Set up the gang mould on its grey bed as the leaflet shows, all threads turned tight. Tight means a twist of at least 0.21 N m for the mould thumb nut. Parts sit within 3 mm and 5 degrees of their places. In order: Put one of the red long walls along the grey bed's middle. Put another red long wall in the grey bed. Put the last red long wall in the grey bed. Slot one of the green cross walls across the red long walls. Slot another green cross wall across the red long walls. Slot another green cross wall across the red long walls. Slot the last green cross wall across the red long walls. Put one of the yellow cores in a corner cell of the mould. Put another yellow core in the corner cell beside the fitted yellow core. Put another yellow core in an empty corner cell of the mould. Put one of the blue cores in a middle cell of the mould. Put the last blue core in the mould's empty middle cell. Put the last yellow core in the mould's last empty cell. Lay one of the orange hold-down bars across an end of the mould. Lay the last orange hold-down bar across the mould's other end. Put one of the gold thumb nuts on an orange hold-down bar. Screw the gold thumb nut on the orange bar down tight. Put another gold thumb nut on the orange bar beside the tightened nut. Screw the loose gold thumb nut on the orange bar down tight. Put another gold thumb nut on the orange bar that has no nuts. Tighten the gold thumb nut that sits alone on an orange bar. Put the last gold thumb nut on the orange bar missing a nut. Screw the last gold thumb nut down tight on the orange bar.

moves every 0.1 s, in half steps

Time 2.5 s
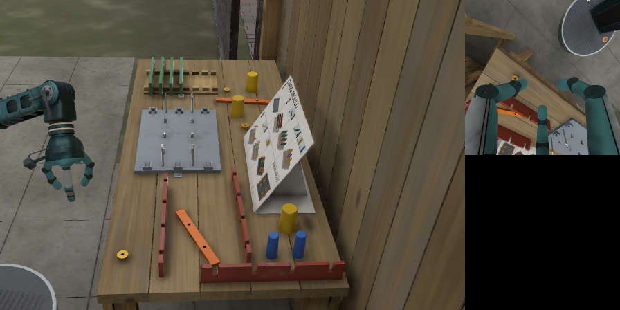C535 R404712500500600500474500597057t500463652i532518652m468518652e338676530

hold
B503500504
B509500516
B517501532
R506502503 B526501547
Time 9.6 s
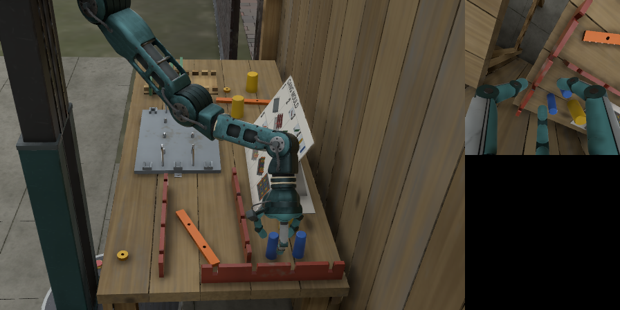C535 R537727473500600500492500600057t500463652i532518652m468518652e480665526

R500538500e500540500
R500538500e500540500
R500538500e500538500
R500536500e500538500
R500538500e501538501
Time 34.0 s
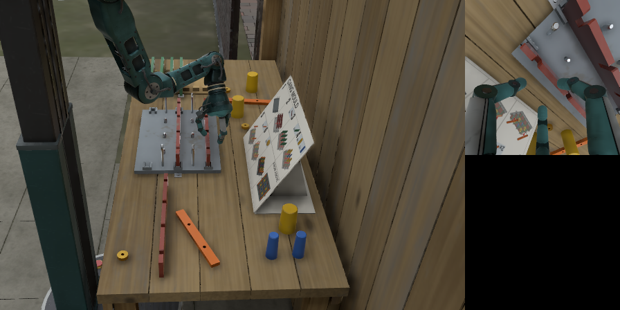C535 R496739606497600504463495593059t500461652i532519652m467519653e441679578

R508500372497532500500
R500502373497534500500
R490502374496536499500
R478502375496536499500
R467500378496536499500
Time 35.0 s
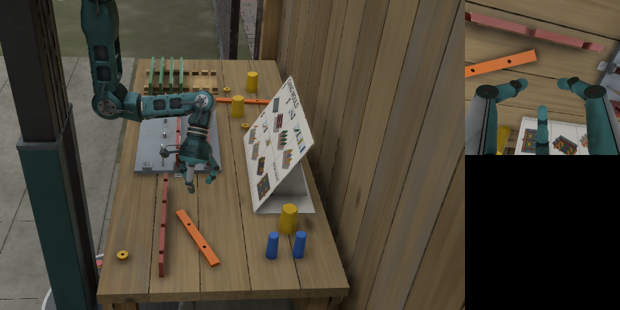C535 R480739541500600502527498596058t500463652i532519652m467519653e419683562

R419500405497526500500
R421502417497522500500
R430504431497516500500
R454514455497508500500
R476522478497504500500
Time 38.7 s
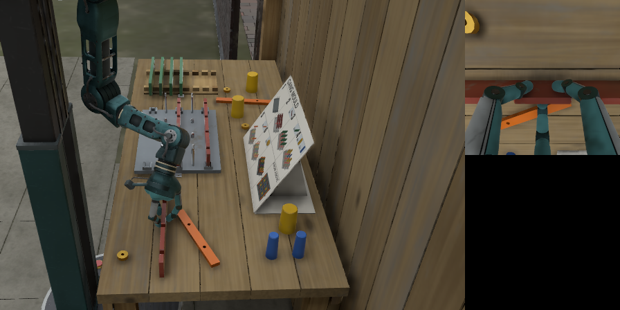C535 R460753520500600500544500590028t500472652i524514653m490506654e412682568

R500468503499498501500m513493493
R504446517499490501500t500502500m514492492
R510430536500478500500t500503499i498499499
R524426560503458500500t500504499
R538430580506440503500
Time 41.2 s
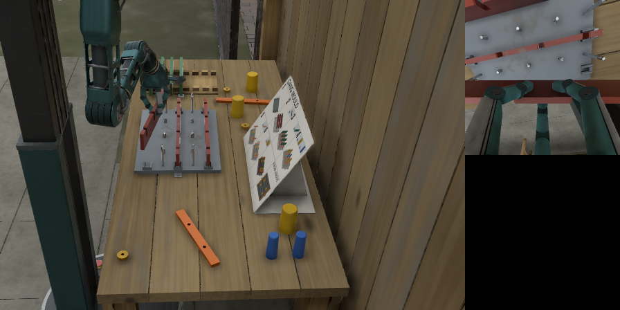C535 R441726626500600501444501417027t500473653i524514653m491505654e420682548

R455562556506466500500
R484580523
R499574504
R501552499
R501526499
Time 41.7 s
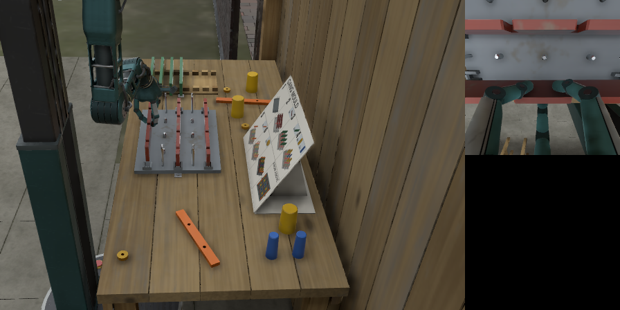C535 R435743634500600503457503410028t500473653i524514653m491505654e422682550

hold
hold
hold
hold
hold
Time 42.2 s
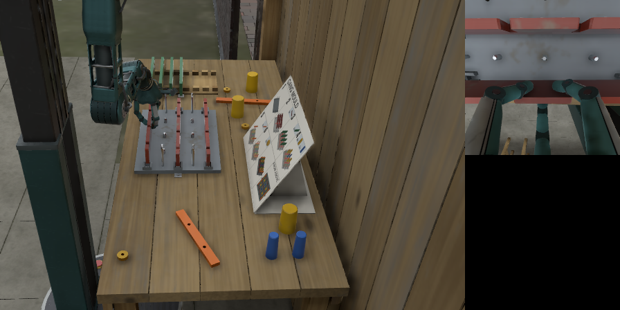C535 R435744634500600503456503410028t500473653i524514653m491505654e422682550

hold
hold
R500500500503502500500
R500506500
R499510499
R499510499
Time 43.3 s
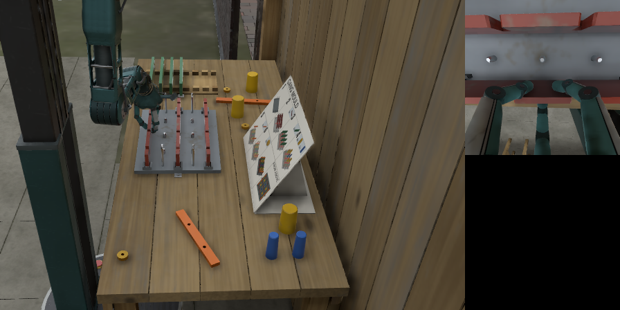C535 R435748633500600504456504410027t500473653i524514652m491505654e421682549

R500506500497500500500
R499508501494500500500
R499506501
R499504501497500500500
R500504500
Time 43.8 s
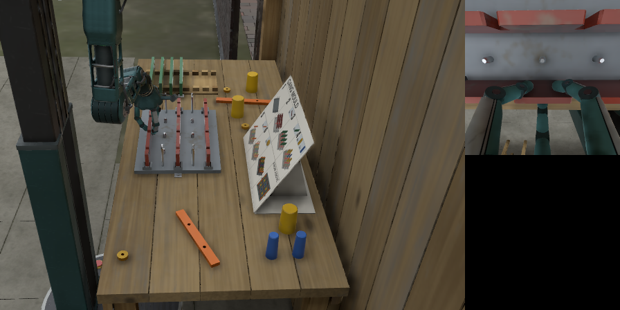C535 R435750633500600501456501410027t500473653i524514652m491505654e422682552

R500502500
R500502500
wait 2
Rt500500499i499500500m501499499
Rt500499500m501500500
Ri501501500m499500500
R500498500t500498500i502501500m499500499
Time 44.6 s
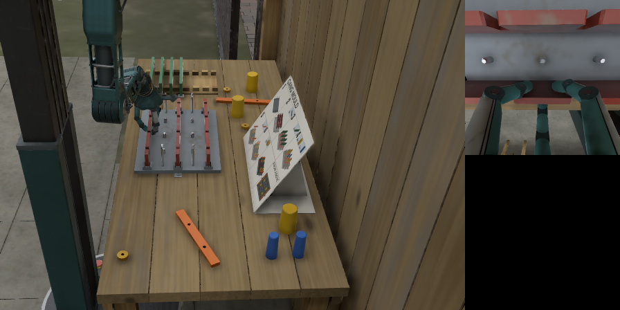C535 R435750633500600501456501410030t500472653i525514652m489506654e422682552

R500484500t500498500i503502500m499501499
R500466503t500497500i503502500m498501499
R502450521t500492500i508505500m490506499
R506444546t500489500i510506500m482510499
R514452580t500492500i508504500m480511500
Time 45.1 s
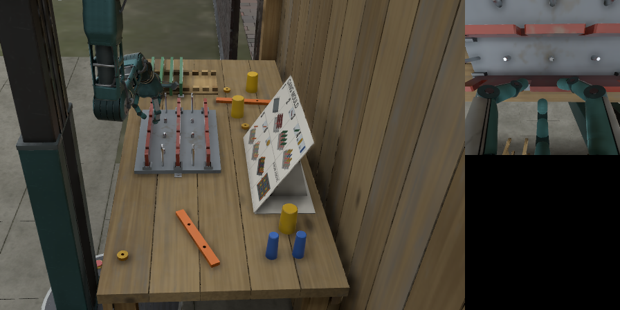C535 R436739640500600501456501410052t500462653i534520653m478513653e422683556

R519466604497500500500t500498500i503502500m486508500
R519472607t500502500i499499500
R517474591i497498500
R512478565i497498500
R509482541
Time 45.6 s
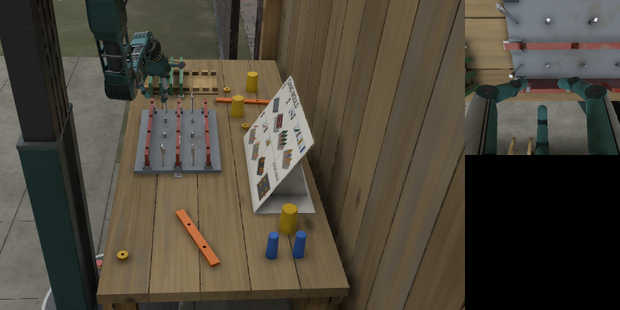C535 R440732664500600500456500410059t500462653i533519653m468519653e425681581

R504490520
hold
R500500500
hold
hold
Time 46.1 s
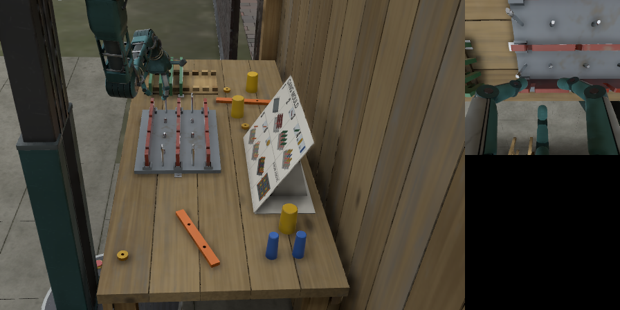C535 R441731665500600500456500410059t500462653i532519653m468519653e425680584

B499500494
B497500484
B495500471
B493500460
R501500499 B491500451
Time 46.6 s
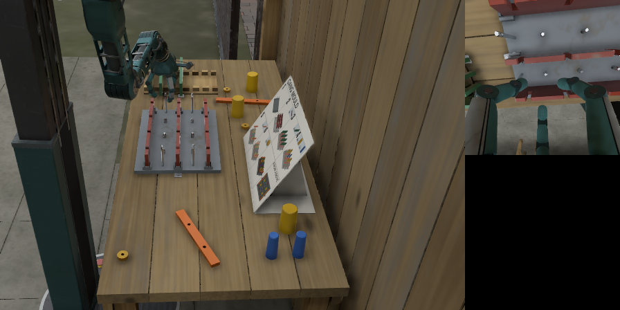C535 R448731661500600500447500415059t500462653i532519653m468519653e425680582

B490501443
B488501435
B487501429
B487501425
B487501423
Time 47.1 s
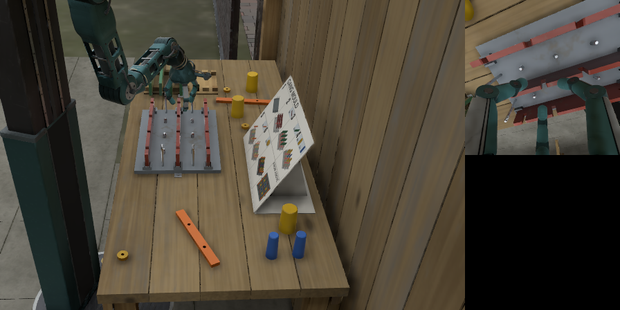C535 R466731646500600500427500432059t500462653i532519653m468519653e423680576

B486501422
R501500499 B486501423
B487501426
B488501431
B488501437
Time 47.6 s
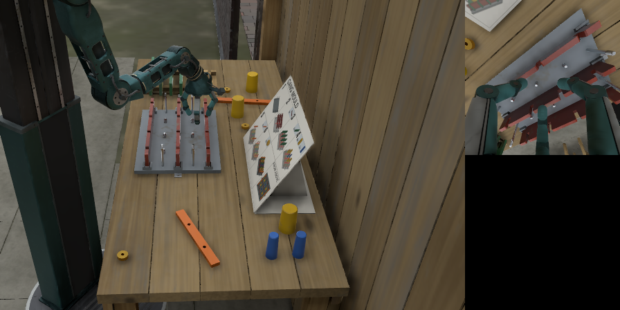C535 R480731625500600500411500454059t500462653i532519653m468519653e420680570

B490501445
R499500501 B492501454
B494500464
R501500501 B495500474
B497500486
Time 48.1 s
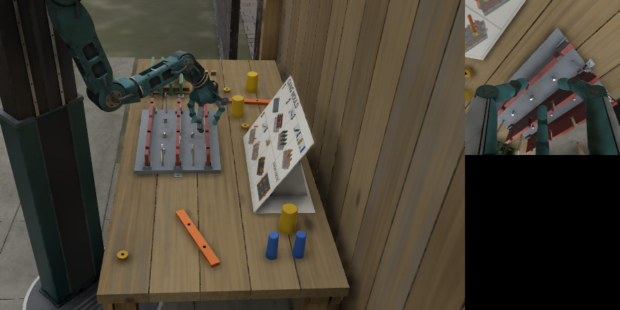C535 R485731614500600500405500468059t500462653i532519653m468519653e417680567

R500500503 B498500495
B494500500
B486500501
B477500501
B469500501
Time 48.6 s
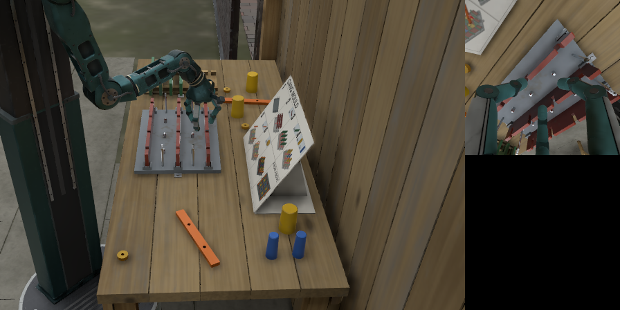C535 R480731618500600500405500468059t500462653i532519653m468519653e412680571

B462500501
B456500501
B450500501
B444500501
B439500501
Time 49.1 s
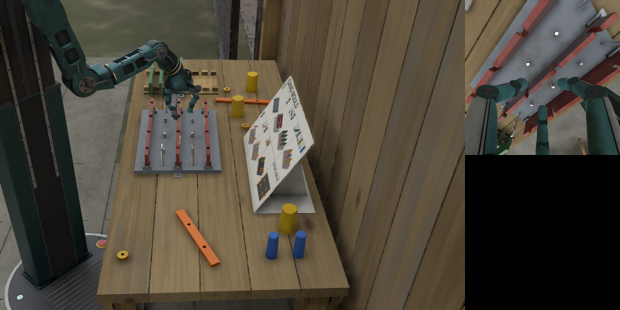C535 R459731636500600500405500468059t500462653i532519653m468519653e393680587

B436500501
B433500501
B431500500
B429500500
B429500500
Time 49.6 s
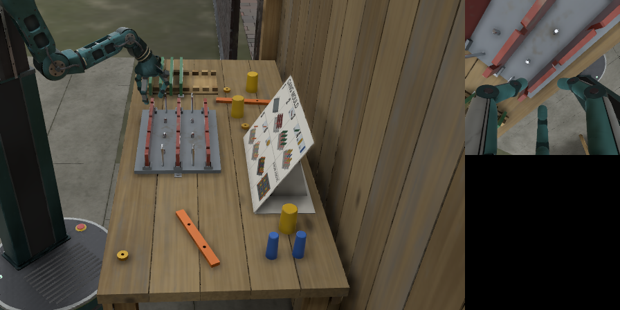C535 R431731660500600500405500468059t500462653i532519653m468519653e365680611

B430500501
B432500500
B434500500
B437500500
B442500501
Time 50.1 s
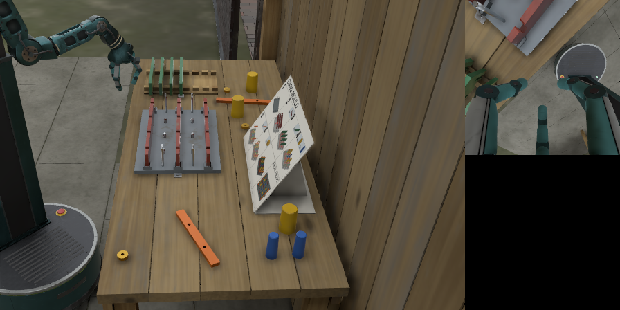C535 R403731684500600500405500468059t500462653i532519653m468519653e337680635

B447500501
B453500500
B459500500
B466500500
R503500497 B474500500
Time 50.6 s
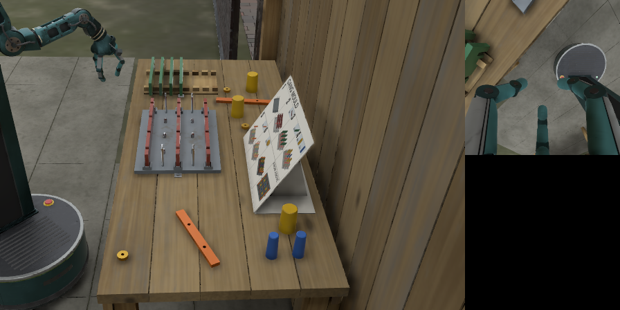C535 R385731699500600500405500467059t500462653i532519653m468519653e318680651

B482500500
B490500500
B497500501
B503500505
B509500512
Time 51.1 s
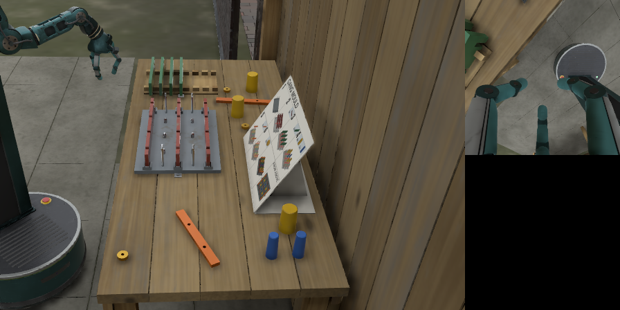C535 R383731702500600500406500466059t500462653i532519653m468519653e315680654

B514500521
R500500500 B519500529
B524501536
B529501543
B533501549
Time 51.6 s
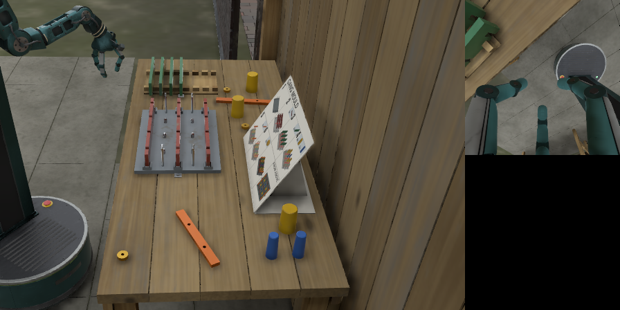C535 R385731707500600500411500454059t500462653i532519653m468519653e323680651

B536502556
B540502563
B543503567
R500500503 B546503571
B548503574
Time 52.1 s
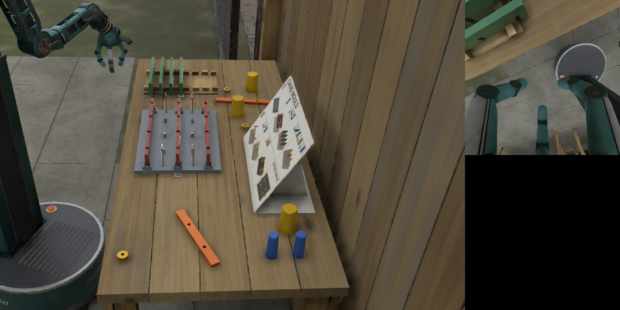C535 R388731719500600500425500434059t500462653i532519653m468519653e341680649

B551504577
B552504581
R501502501 B553504581
B554504581
B554504582
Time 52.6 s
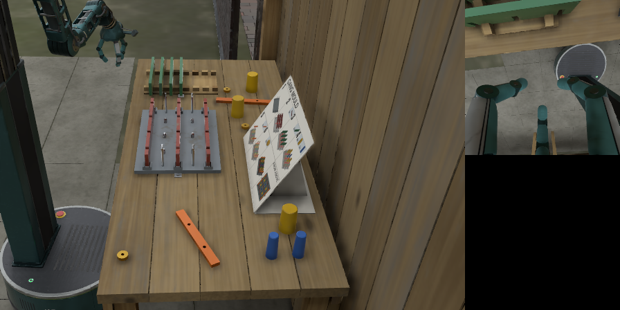C535 R388731733500600500449500414059t500462653i532519653m468519653e364680652

B553505582
B552504580
B550504576
B549504574
B546504571
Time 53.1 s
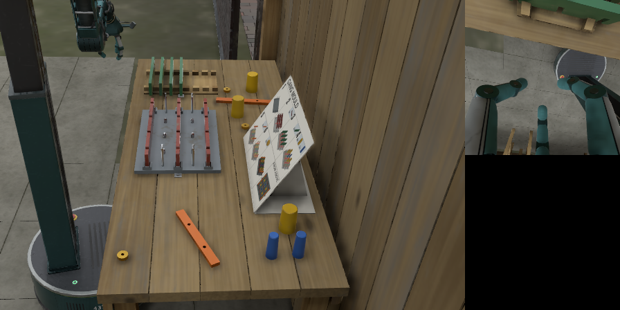C535 R383731746500600500477500403059t500462653i532519653m468519653e384680662

B544504565
B540503560
R500500500 B536503554
B532503549
B529502542
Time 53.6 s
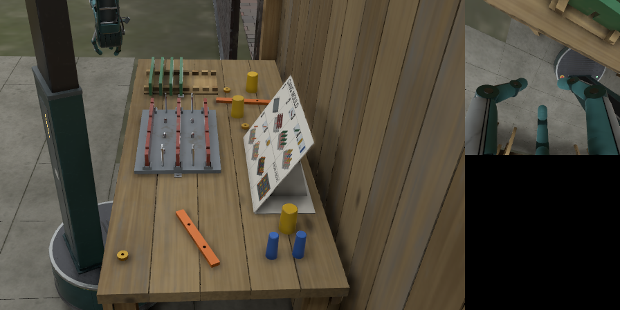C535 R377731755500600500499500400059t500462653i532519653m468519653e397680674

B524502533
B519502526
B514501520
B509501512
R501498499 B504501506
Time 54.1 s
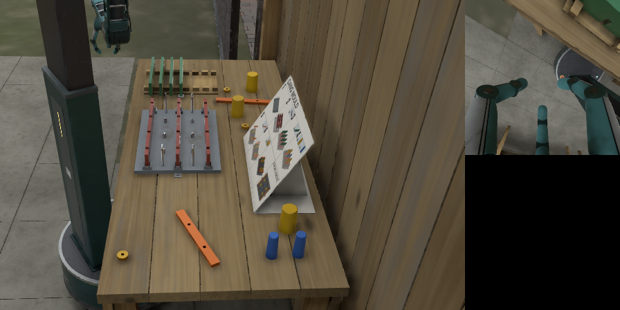C535 R375731758500600500507500400059t500462653i532519653m468519653e403680680

hold
R499500499
hold
R500500500
hold
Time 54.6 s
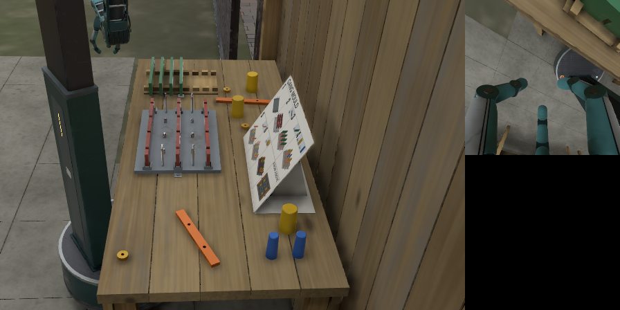C535 R375731758500600500507500400059t500462653i532519653m468519653e403680680

hold
hold
R519500503500510500500 B500500500
R541502508497522500500
R567504512496534502500
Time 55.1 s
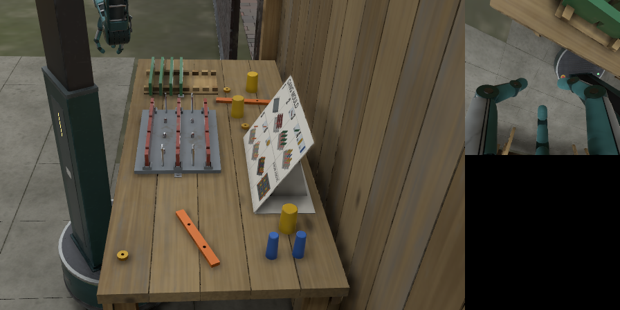C535 R381732759500600499496499400059t500462653i532519653m468519653e404680680

R589504516494544500500
R607504513496554499500
R618504510497562500500
R622504503497564500500
R622502497499564499500
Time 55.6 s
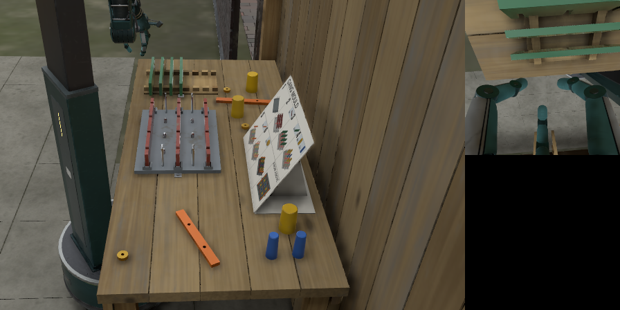C535 R411733761497600496445495417059t500462653i532519653m468519653e409680683

R620502490500564497500
R621504483500564497500
R619506476501564496500
R616508470501562496500
R603508470503556494500
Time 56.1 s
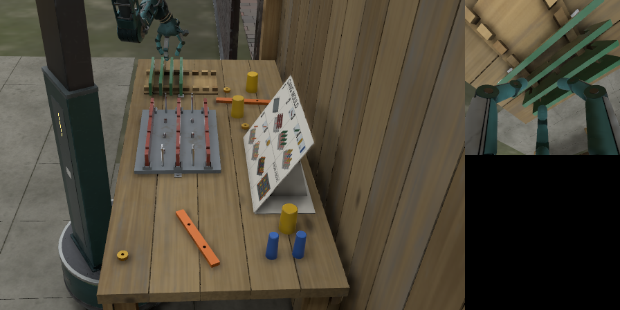C535 R444734756497600499408497462059t500462653i532519653m468519653e416679684

R584512471501546493500
R551520479500530494500
R525526490500514497500
R508518497
hold
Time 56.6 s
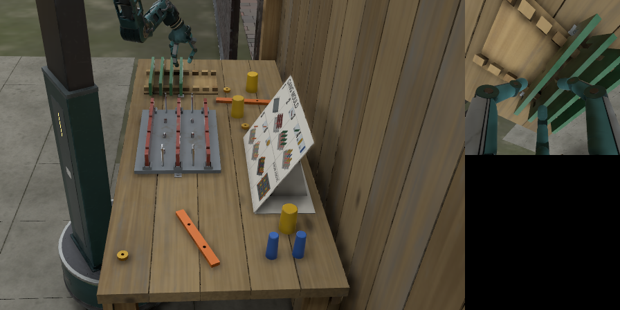C535 R454739752500600500402500480059t500462653i532519653m468519653e419679685

hold
hold
hold
Rt500513500i504503500m509495500
hold
Rt500514500
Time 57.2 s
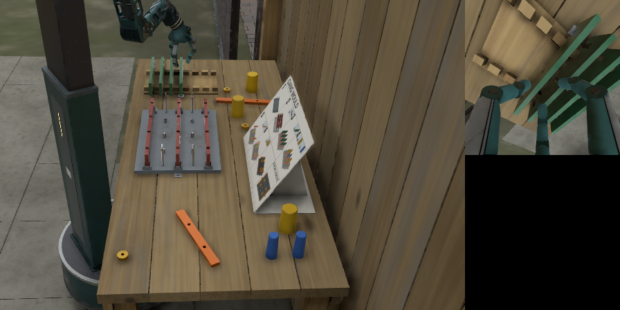C535 R454739752500600500402500480050t500472653i535520653m473516653e419679685

hold
hold
hold
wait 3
R501506496
R503514494501502499500
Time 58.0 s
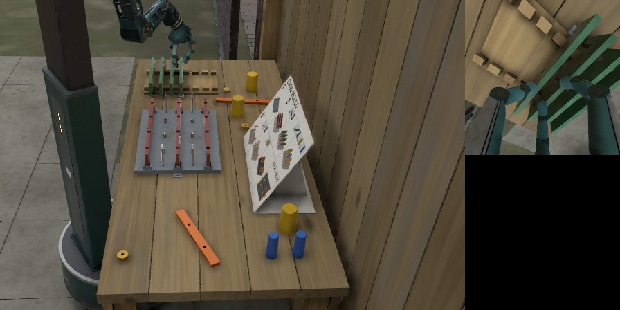C535 R454739752500600500402500480044t500479653i536521653m476514653e419679685

R503522494
R501524499
R500528500
R500528500
R500524500
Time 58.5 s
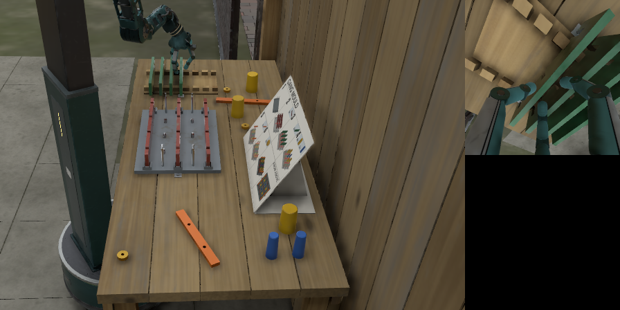C535 R454746751500600500402500481044t500479653i536521653m476514653e419679684

R500520500
R500514500
R500508500
hold
hold
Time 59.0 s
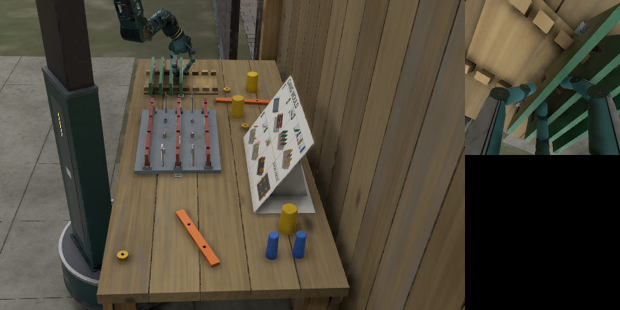C535 R454750751500600500402501481044t500479653i536521653m477513653e419679685

hold
Rt500511500i492495500m505497500
R500500500
Rt500512499m504498500
Rt500510498
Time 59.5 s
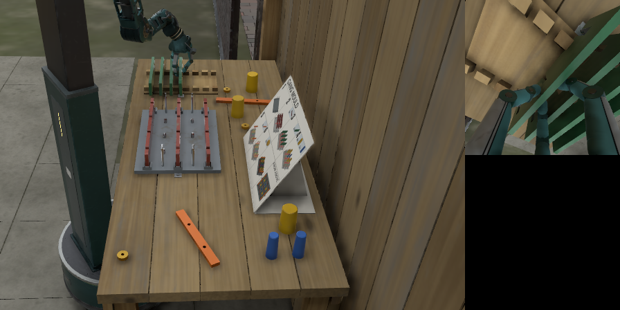C535 R454750751501600500402501481030t500488653i530517653m480511653e419679685

Rt500514495i497498499m502499499
Rt500517493i496497499m504498499
Rt500520490i494497499m505497498
Rt500522487i492496498m506496497
Rt500523485i491495497m508496496
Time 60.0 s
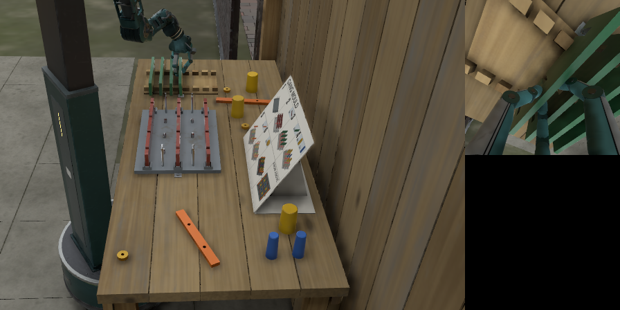C535 R454750751501600500402501481029t500491653i530518653m480512653e419679685

Rt500523484i489494497m509495496
hold
hold
R499484501
R499466499
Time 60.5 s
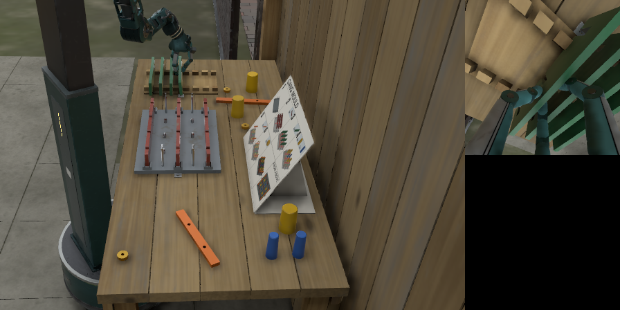C535 R454747751501600500402501481028t500491652i530517653m480512653e419679685

R501444487500500500500
R506430473500506500500t500503499i498499500m502499500
R524430441500518500500t500505498i497498499m504498499
R540440409500528500500t500508497m505497499
R546456390499536501500t500512494i495497498m507496498
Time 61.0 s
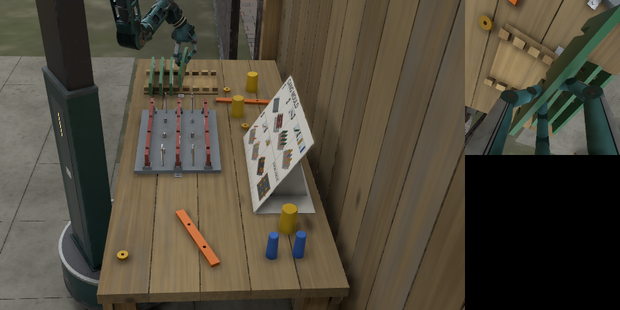C535 R460731736501600501400501497029t500490654i530517653m480512653e418681675

R547466386499540501500t500516492i494496497m508496497
R544474383499544501500t500518490i493496497m509495496
R537478379499548501500
R528480377500550503500
R520482374500552503500t500504498i499499501m502499499
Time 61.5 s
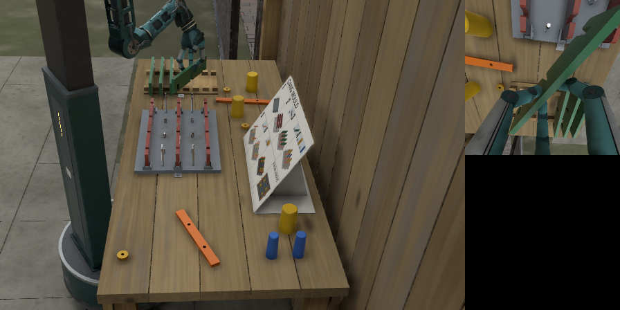C535 R469724704498600502408497539028t500490653i529517652m480512653e413683662

R510486374499554501500t500507496i498499501m503499498
R500488373499556501500t500510494i497498501m504498497
R490490372500560503500t500514492i496497500m505497497
R481492372500562503500t500517491i494497499m506496497
R471496374500566500500t500519490i493496497m508495497
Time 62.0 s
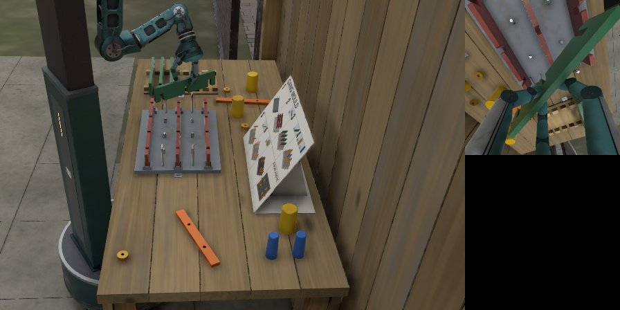C535 R467721669498600505442494581028t500490652i530517654m480512652e402682655

R466504380500568500500
R475520394499562501500
R487534413499552501500
R500540446499532501500t500504498i499499499m502499500
R509538478t500506497i498499499m504498500
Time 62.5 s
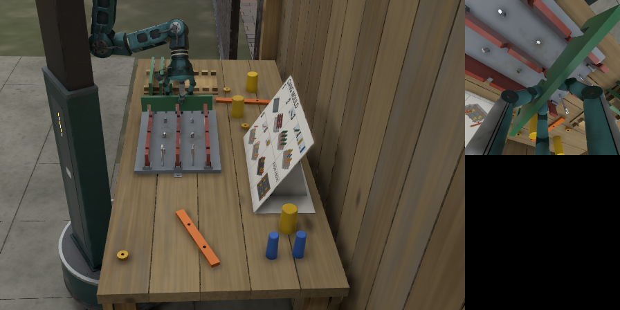C535 R463728647499600507482493598029t500490653i530517653m479512653e395681659

R510522495t500509496m505497500
R504508498t500513494i496498498m507496499
Rt500516492i495497498m508495497
Rt500518490m509495496
hold
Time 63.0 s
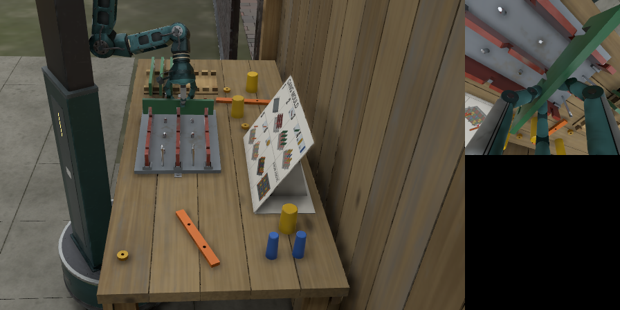C535 R464730647499600506482494598028t500490653i530517652m480512654e396681659

hold
hold
R499500501500502497500
R497500500498502496500
R497508500
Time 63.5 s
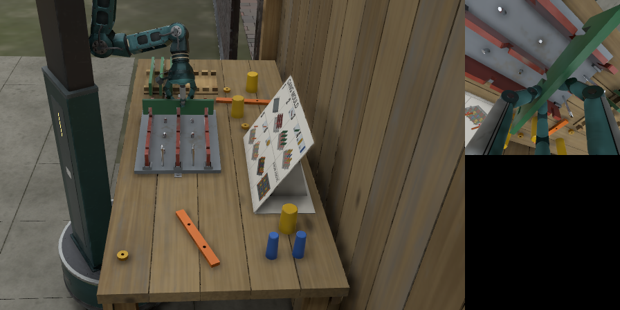C535 R464731647501600506483495598028t500491653i530517652m480512654e395681659

R499516501
R500524500
R500530500
R500528500
R500524500
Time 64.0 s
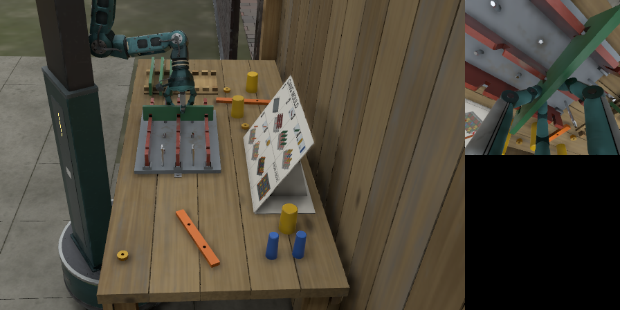C535 R464738647501600506483495598028t500491653i530517652m480512654e394681659

R500524500
R500524500
R500526500
R500528500
R500526500t500505498i498499501m502499498
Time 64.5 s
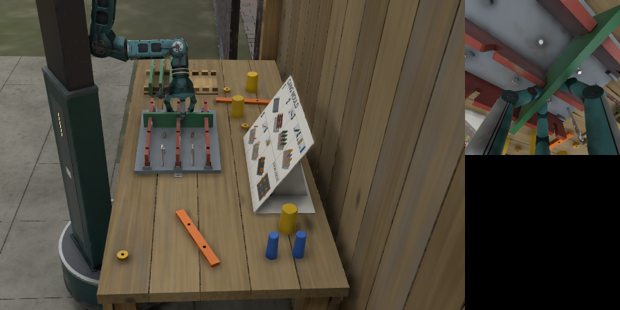C535 R464745647501600506483495598028t500491653i530517652m480512654e394681659

R500520500t500508496m503498497
R500512500t500511494i496498501
R500508500t500514492i495497499m505497496
Rt500516490m507496496
R500500500500500497500t500518490i494497497m509495496
